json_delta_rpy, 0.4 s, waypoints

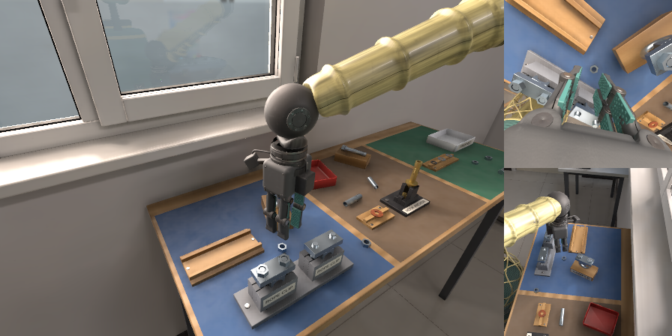R 591 22 97, -2 0 -100, 45 -90 -1, 32. Camera 238 228 465, 80 -31 -51, -36 -93 -1

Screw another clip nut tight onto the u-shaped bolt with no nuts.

{"arm": {"position": {"x": 13.2, "y": -6.8, "z": -33.0}, "rotation": {"roll": 0.2, "pitch": -0.4, "yaw": 34.8}}}
